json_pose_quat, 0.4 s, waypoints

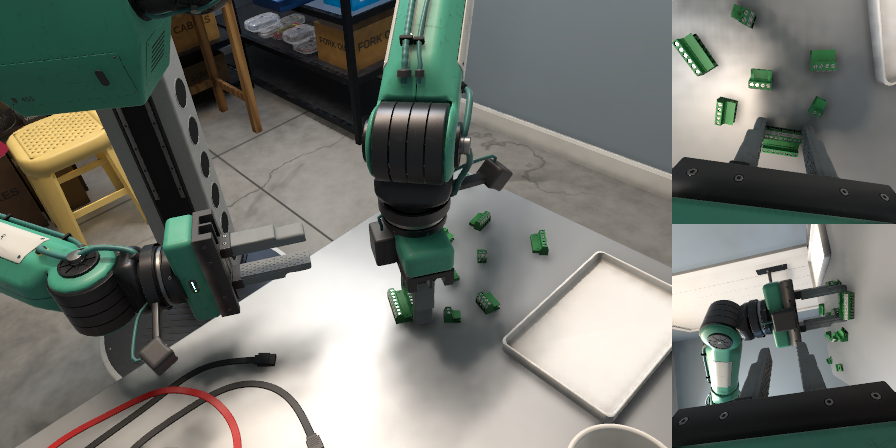R 548 424 114, -19 98 1, -1 0 -100, 29. L 540 547 15, 0 0 -100, 98 19 0, 40. Camera 939 515 473, -76 -9 -64, -2 99 -12
{"right": {"position": [0.548, 0.424, 0.114], "rotation": [0.706, -0.702, -0.063, 0.072], "gripper": 0.029}, "left": {"position": [0.540, 0.547, 0.015], "rotation": [0.001, -0.638, -0.770, 0.002], "gripper": 0.040}}

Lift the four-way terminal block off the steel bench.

{"right": {"position": [0.548, 0.423, 0.114]}, "left": {"gripper": 0.055}}
